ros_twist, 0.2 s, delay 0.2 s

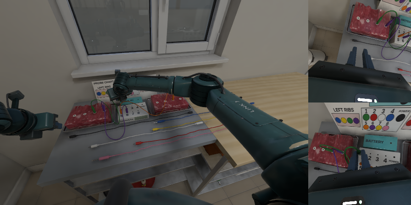R 655 47 137, 60 22 -77, 34 -94 0, 11. L 476 280 169, 57 0 -82, 0 -100 1, 19. Base. Head -14 39. Camera 112 -21 514, 75 -19 -63, -25 -97 0

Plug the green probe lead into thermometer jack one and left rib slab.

right_twist: {linear: {x: 0.017, y: 0.002, z: -0.089}, angular: {x: 0.00, y: 0.00, z: 0.00}}
right_gripper: {position: 0.000}
left_twist: {linear: {x: 0.000, y: 0.000, z: 0.000}, angular: {x: 0.00, y: 0.00, z: 0.00}}
left_gripper: {position: 0.019}
cmd_vel: {linear: {x: 0.000, y: 0.000}, angular: {z: 0.00}}
head: {pan: 0.00, tilt: 0.00}
